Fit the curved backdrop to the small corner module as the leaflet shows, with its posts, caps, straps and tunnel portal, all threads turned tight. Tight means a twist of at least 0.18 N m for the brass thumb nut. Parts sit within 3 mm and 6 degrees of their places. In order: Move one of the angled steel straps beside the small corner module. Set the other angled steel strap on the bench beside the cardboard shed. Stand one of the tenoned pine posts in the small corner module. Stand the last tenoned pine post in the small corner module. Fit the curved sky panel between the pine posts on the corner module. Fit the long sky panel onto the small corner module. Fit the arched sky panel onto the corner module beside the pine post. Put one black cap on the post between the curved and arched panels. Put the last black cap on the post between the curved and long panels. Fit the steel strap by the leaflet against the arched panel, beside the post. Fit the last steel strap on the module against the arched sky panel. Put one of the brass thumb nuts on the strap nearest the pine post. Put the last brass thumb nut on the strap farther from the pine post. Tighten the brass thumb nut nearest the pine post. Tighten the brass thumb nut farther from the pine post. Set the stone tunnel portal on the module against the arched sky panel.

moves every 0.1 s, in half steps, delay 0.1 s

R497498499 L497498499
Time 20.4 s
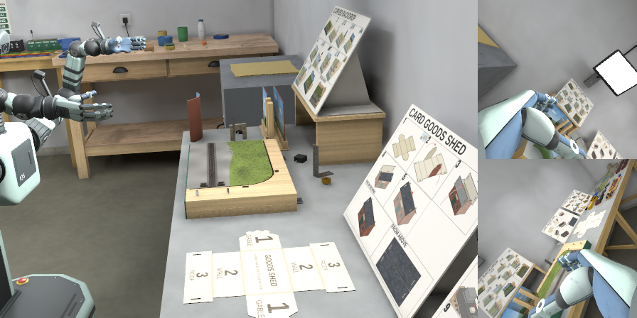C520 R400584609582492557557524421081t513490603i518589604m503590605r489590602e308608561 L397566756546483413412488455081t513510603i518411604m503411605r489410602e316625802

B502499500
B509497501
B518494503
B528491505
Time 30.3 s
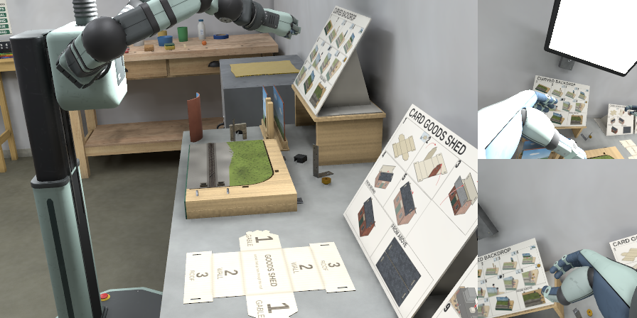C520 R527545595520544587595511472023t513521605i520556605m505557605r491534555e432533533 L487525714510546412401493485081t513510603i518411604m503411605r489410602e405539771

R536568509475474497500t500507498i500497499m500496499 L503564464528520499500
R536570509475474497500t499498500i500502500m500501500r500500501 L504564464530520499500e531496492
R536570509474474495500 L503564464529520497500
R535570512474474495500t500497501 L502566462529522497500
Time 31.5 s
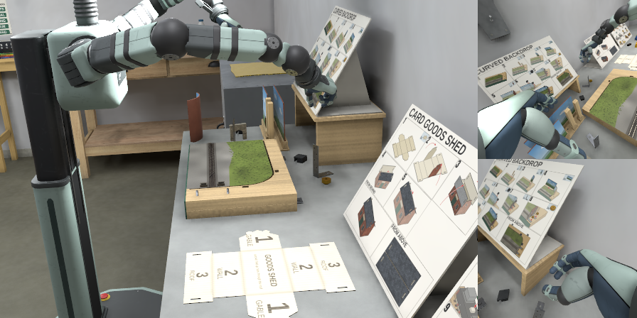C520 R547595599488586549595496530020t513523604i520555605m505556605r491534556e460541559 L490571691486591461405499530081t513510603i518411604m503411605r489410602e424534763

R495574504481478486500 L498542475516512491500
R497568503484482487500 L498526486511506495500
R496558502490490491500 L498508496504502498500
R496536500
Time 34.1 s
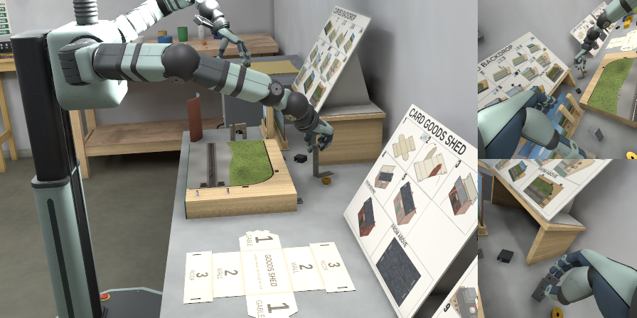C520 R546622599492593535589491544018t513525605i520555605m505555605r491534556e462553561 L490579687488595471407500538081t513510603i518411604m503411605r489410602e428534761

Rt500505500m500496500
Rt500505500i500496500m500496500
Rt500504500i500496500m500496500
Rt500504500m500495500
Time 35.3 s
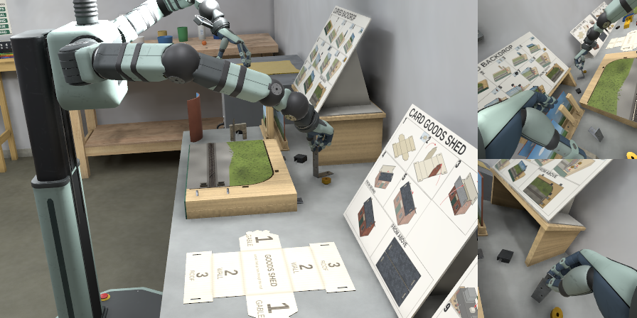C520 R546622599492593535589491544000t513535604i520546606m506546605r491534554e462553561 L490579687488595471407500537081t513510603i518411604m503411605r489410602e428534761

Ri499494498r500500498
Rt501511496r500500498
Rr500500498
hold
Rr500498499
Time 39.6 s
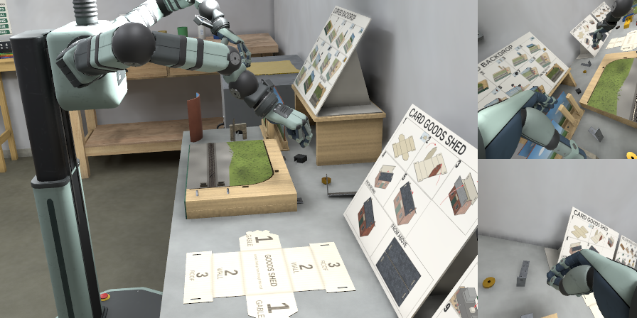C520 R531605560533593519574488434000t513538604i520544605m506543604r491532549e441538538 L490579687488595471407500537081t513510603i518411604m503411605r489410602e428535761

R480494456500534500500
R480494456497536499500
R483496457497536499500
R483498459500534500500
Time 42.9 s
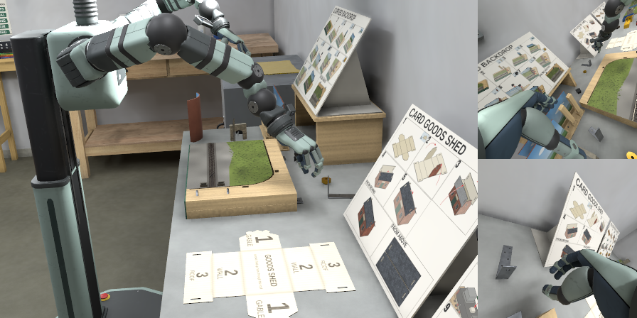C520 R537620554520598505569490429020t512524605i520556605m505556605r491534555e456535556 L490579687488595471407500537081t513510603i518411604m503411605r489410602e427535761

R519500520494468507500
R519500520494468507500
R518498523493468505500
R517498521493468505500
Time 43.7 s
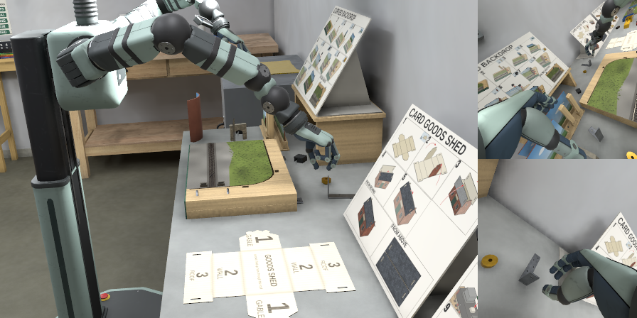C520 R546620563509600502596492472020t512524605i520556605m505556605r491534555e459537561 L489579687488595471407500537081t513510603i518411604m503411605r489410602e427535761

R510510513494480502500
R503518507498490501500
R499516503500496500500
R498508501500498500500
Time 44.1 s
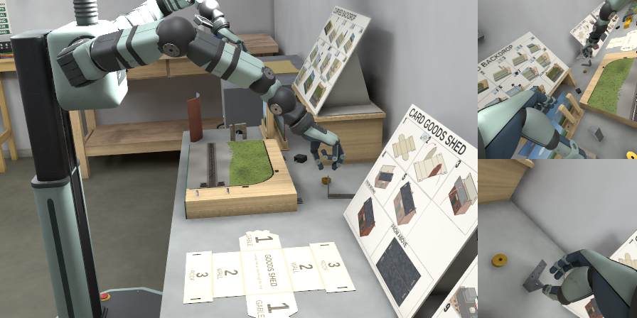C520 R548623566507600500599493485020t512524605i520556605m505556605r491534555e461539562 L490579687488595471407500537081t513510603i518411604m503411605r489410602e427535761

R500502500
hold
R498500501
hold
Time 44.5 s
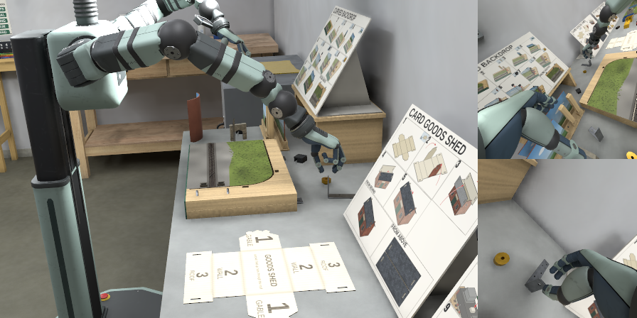C520 R549624566507600500599493486020t512524605i520556605m505556605r491534555e461540563 L489579687488595471407500537081t513510603i518411604m503411605r489410602e427535761

hold
hold
R498514501499498498500
R498528501
R498532501e507532501
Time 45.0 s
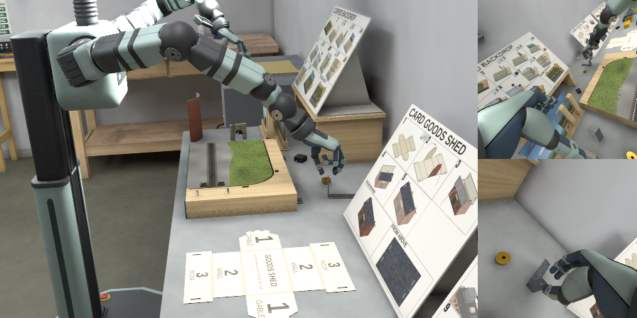C520 R549628566508600499599492487020t512524605i520556605m505556605r491534555e462542563 L489579687488595471407500537081t513510603i518411604m503411605r489410602e427535761

R498526501
R497514497498500501500
hold
R496498502500500500500
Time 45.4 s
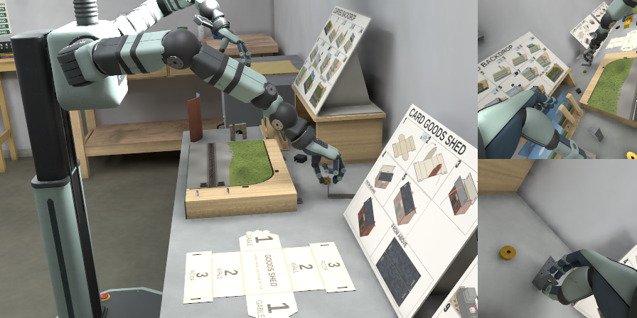C520 R549631566507600499599493487020t512524605i520556605m505556605r491534555e463545563 L490579687488595471407500538081t513510603i518411604m503411605r489410602e427535761

hold
Rt500503500m500499501
Rt500506500i500497501m500496501
hold
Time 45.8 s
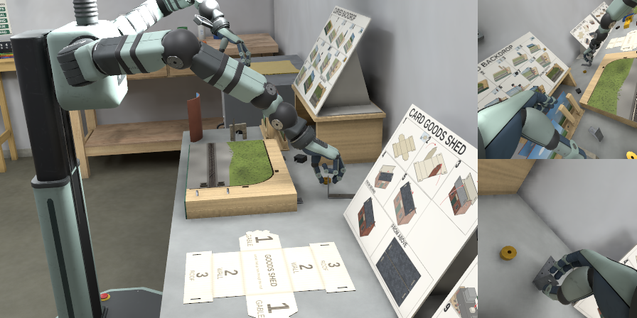C520 R549631566507600499599493487017t512526605i520556605m505555606r491534555e463545563 L489579687488595471407500537081t513510603i518411604m503411605r489410602e427535761

Rt500505500i500496500m500494500
Rt500505500i500494500m500494500
Rt500505500i500494500m500494500
Rt500505500i500494500m500494500
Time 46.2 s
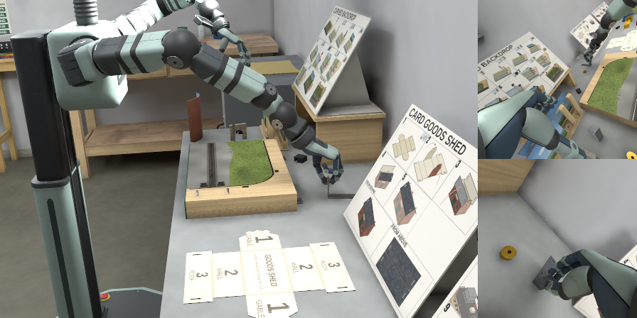C520 R549631566507600499599493487005t513532605i520550606m505548606r491534555e463545563 L489579687488595471407500537081t513510603i518411604m503411605r489410602e427535761

Rt500505500i500493500m500494500
Rt500503500m500498499
Rt501506498i499497499m500497498
Rt501510495i499497497m500496496r500500498
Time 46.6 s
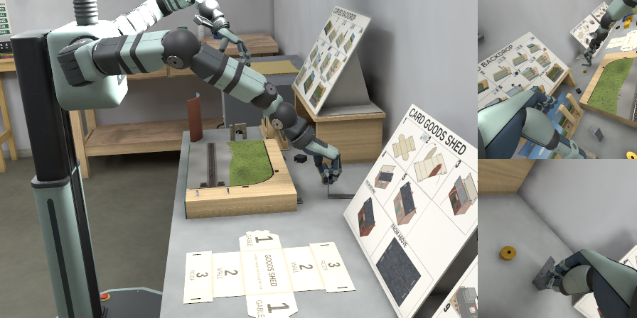C520 R549631566507600499599493487000t513533605i520545606m505546606r491534555e463545563 L489579687488595471407500537081t513510603i518411604m503411605r489410602e427535761

Rt501512495i498496497m500494497
Rr500500497
Rt501513496i499494498m499493498r500499498
Rm499493497
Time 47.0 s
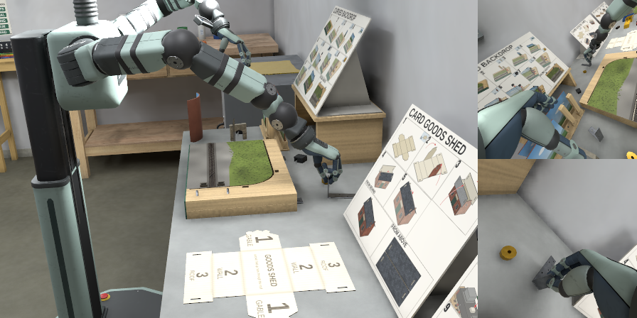C520 R549631566507600499599493487000t513535604i520546605m505545606r491534552e463545563 L490579687488595471407500537081t513510603i518411604m503411605r489410602e427535761

Ri499493498r500499498
hold
Rm500493496r500499498
hold
hold
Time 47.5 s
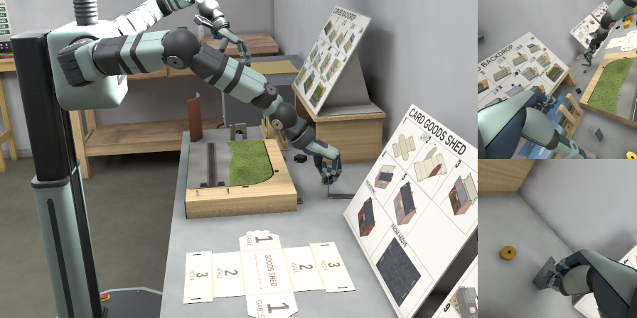C520 R549631566507600499599493487000t513535605i520545606m505545606r491532550e463545563 L489579687488595471407500537081t513510603i518411604m503411605r489410602e427535761

hold
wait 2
R497492499500500494500
R496488500498500490500
R496486500499500487500
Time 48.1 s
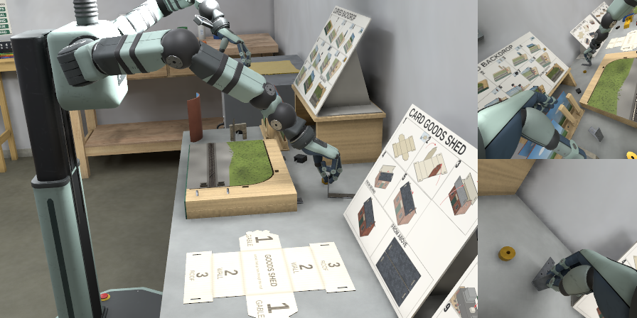C520 R549630566511599498599489487000t513535605i520545606m505545606r491532550e462544562 L490579687488595471407500538081t513510603i518411604m503411605r489410602e427535761

R496486500499498487500
R494488492499492492500
R496492484500484496500
R496496480499478498500
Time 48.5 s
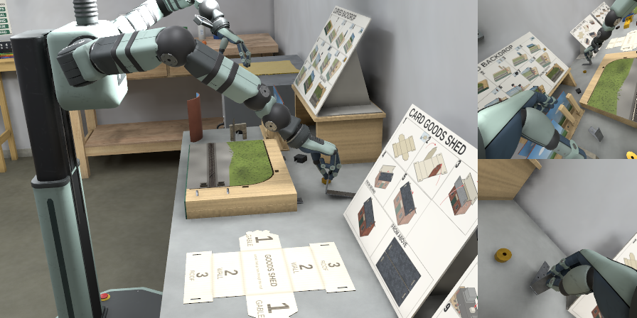C520 R549628564518598499598482493000t513535605i520545606m505545606r491532550e459543558 L489579687488595471407500538081t513510603i518411604m503411605r489410602e427535761

R497498477500476500500
R496498476500476500500
R495496478500476500500
R495496478500478500500
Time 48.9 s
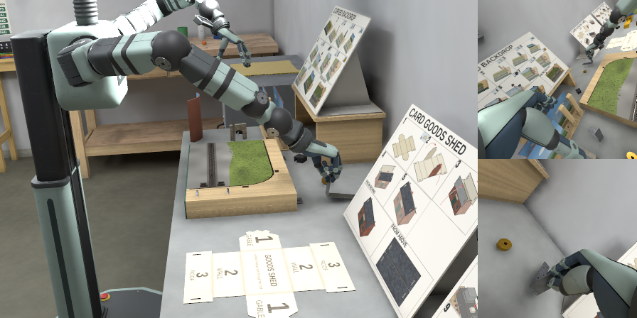C520 R548628559517598502598483511000t513535605i520545606m505545606r491532550e458545554 L490579687488595471407500537081t513510603i518411604m503411605r489410602e427535761

R495496478502476499500
R495498478502476499500
R497498477500476500500
R498498479500476500500
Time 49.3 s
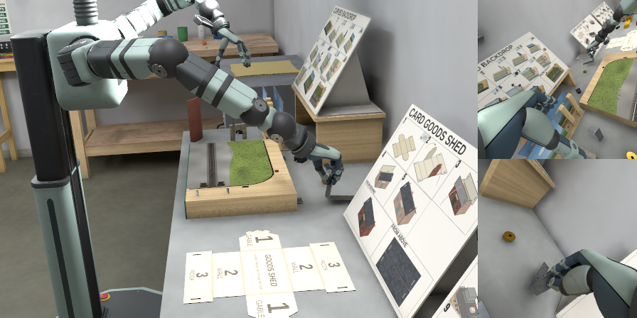C520 R548628554517598505594483529000t513535605i520545606m505545606r491532550e457550552 L489579687488595471407500537081t513510603i518411604m503411605r489410602e427535761

R496498480500478500500
R496500484500482500500
R495500489499486503500
R496502495498494505500
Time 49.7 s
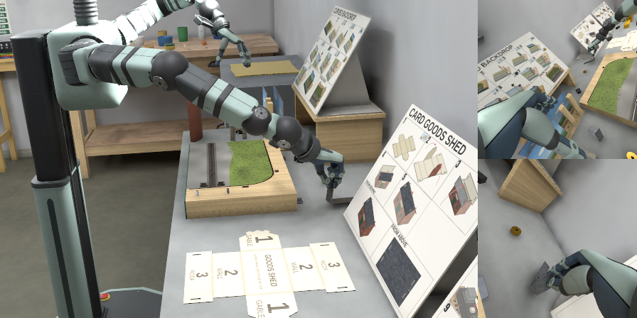C520 R548629550515599507589484542000t513535605i520545606m505545606r491532550e457557552 L490579687488595471407500537081t513510603i518411604m503411605r489410602e427535761

R498504501496498506500
R498506505496500506500
R497504503496500506500
R496504502496500506500
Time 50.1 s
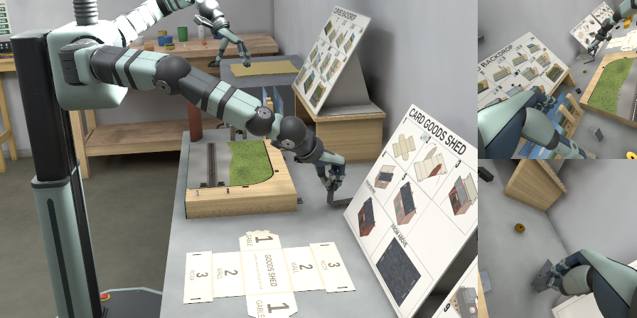C520 R548630550510599505590489543000t513535605i520545606m505545606r491532550e459559555 L490579687488595471407500537081t513510603i518411604m503411605r489410602e427535761

R498504501498500505500
R496502502500500504500
hold
hold
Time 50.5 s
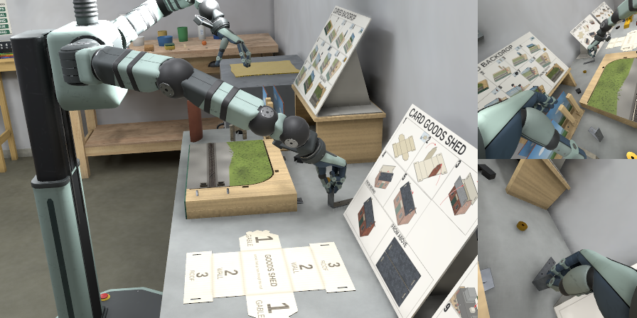C520 R548631550507600504590493543000t513535605i520545606m505545605r491532550e460561556 L490579687488595471407500538081t513510603i518411604m503411605r489410602e427535761

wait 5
Rt500506498i499497499m500497498
R495496504t500501500i500499500m500499500
Rt500499500i500501500m500501500
hold
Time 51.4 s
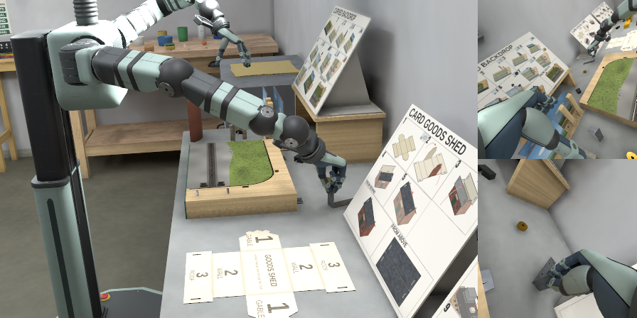C520 R548631550507600504590492543000t512533605i520546606m506545606r491532550e460560556 L490579687488595471407500537081t513510603i518411604m503411605r489410602e427535761

Rt500499500i500501500m500501500
Ri500502500m500501500
Rt500495500i500505500m500505500
Rt500492499i500507499m500508499r500501503
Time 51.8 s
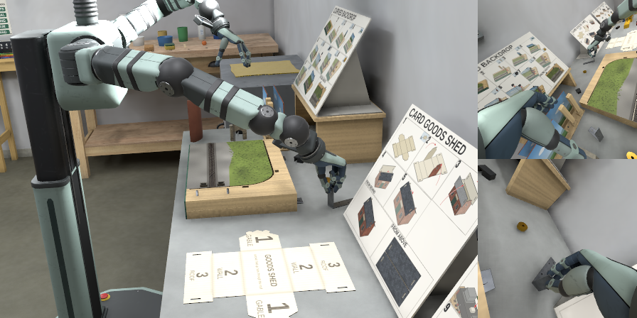C520 R548631550507600504590492543003t512532605i520547606m506547606r491532550e460560556 L489579687488595471407500537081t513510603i518411604m503411605r489410602e427535761

Rt500492499i500507499r500501504
hold
Ri500502500r500501503
Rt500499500r500501502
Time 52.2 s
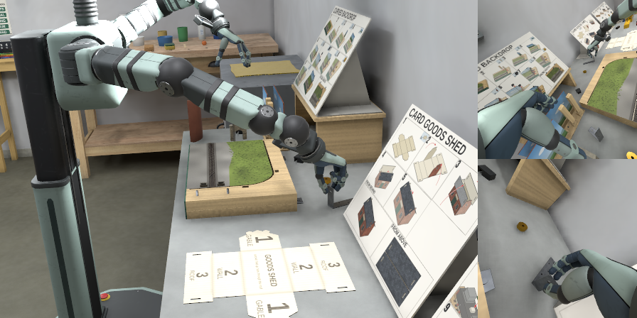C520 R548631550507600504590492543018t512524604i520555605m506554605r491533554e460560556 L489579687488595471407500537081t513510603i518411604m503411605r489410602e427535761

hold
R496496502
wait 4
R493496499498502501500
R490496497497504503500
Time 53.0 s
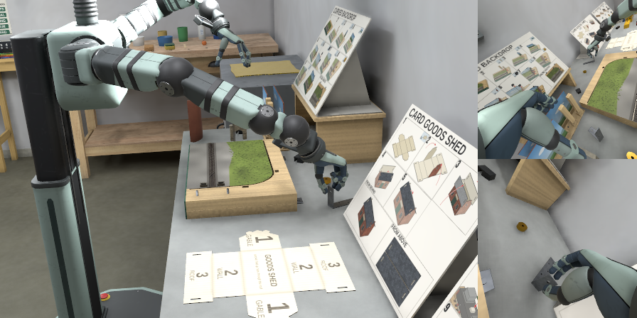C520 R548631550507600503590493543018t512524604i520555605m506554605r491534555e460559556 L490579687488595471407500537081t513510603i518411604m503411605r489410602e427535761

R488496496495504504500
R488498496497504503500
R488498496499502503500
R485502495
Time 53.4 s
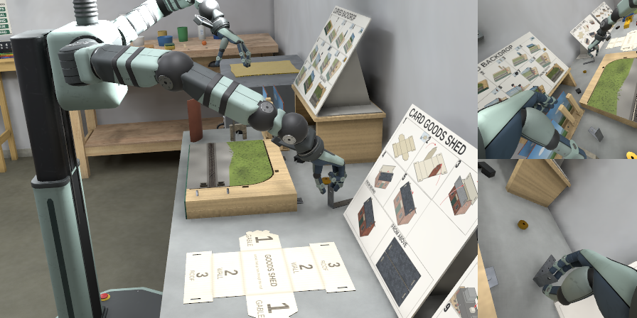C520 R546631549504600501591496541019t512524604i520555605m506555605r491534555e459556555 L489579687488595471407500538081t513510603i518411604m503411605r489410602e427535761

R485502495
R482504494
R482504494
R485504495
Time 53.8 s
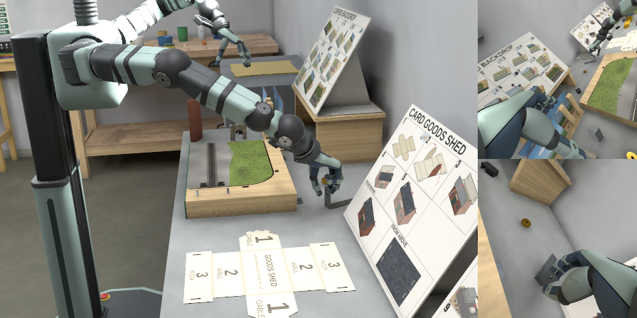C520 R543632548503600501591497540019t512524604i520555605m506555605r491534555e458554553 L490579687488595471407500537081t513510603i518411604m503411605r489410602e427535761

R486504497
R488502498
R490500497
R493500499
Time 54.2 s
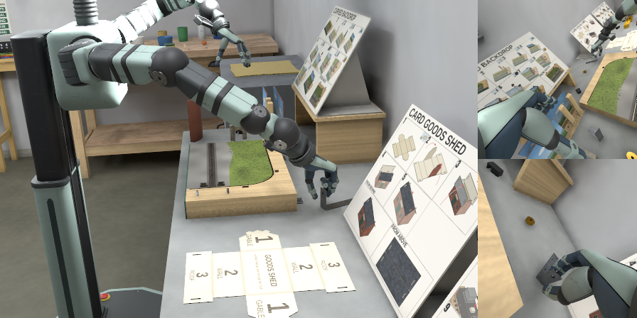C520 R541633547503600501591496541019t512524604i520555605m506555605r491534555e457553552 L489579687488595471407500537081t513510603i518411604m503411605r489410602e427535761

hold
hold
R496498502
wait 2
R499488503
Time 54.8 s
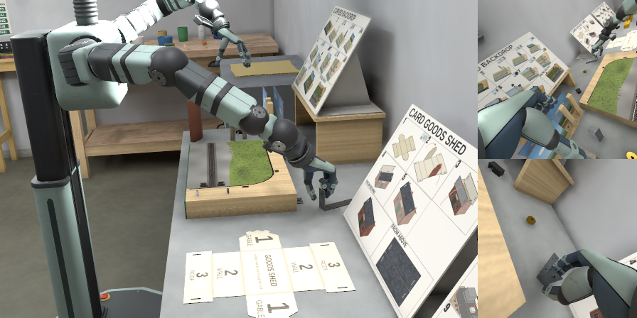C520 R541633547503600501591496541019t512524604i520555605m506555605r491534555e457553552 L490579687488595471407500537081t513510603i518411604m503411605r489410602e427535761

R502478504
R501470502
R496470502500502500500
R491480499
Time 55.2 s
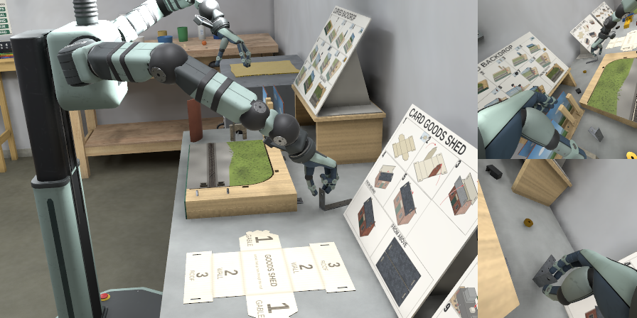C520 R541629547503600501591496540019t512524604i520555605m506555605r491534555e456549551 L490579687488595471407500538081t513510603i518411604m503411605r489410602e427535761

R486492497
R488498496
R493498499
R494498500
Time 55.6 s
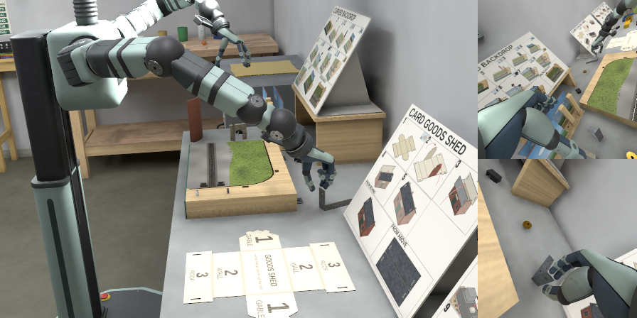C520 R539627546503600501592496540019t512524604i520555605m506555605r491534555e455547550 L489579687488595471407500538081t513510603i518411604m503411605r489410602e427535761

hold
hold
hold
hold
R496502500
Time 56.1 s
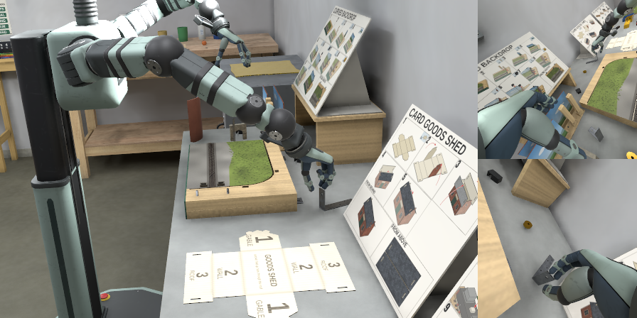C520 R539627546503600501592496540019t512524604i520555605m506555605r491534555e455547550 L489579687488595471407500537081t513510603i518411604m503411605r489410602e427535761

R495508498
R496508500502500499500
R493508499
R490510497
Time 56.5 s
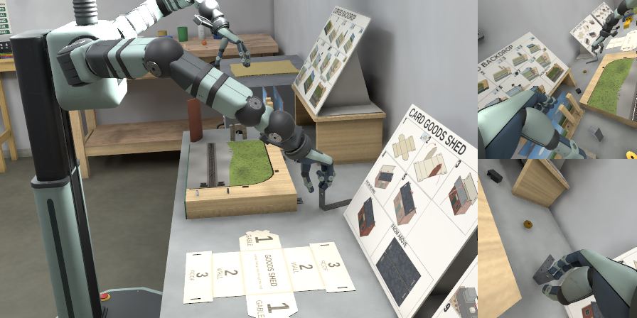C520 R539628546504600502592495540018t512524604i520554605m506554605r491534555e455548550 L489579687488595471407500537081t513510603i518411604m503411605r489410602e427534761

R487510495
R482510494m500501501
R482512494i500502501
R482512492
